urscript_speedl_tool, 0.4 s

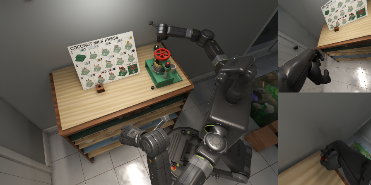R 172 895 1108, -21 97 15, 59 0 81, 8, tips 15 35 124, 24 57 125, 5 60 125, -10 41 57, -21 40 52. L -18 724 238, 1 100 0, 81 -1 -59, 21, tips 17 -22 107, 17 -72 108, 6 -43 74, -10 -40 66, -22 -39 60. Base. Camera 977, 1 83 55, 100 -1 0

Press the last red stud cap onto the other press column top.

speedl(in_tool([-0.031, -0.155, -0.166, 0.08, 0.01, -0.27]), a=5) # right
rq_move(255) # right
set_thumb([0.000, 0.000, 0.000]) # right
set_index([0.001, 0.001, 0.003]) # right
set_middle([0.000, 0.000, 0.000]) # right
set_ring([-0.002, 0.005, -0.004]) # right
set_little([-0.001, 0.003, -0.002]) # right
speedl(in_tool([0.000, 0.000, 0.000, 0.00, 0.00, 0.00]), a=5) # left
rq_move(200) # left
set_thumb([0.000, 0.000, 0.000]) # left
set_index([0.000, 0.000, 0.000]) # left
set_middle([0.000, 0.000, 0.000]) # left
set_ring([0.000, 0.000, 0.000]) # left
set_little([0.000, 0.000, 0.000]) # left
set_base([0.000, 0.000, 0.000])
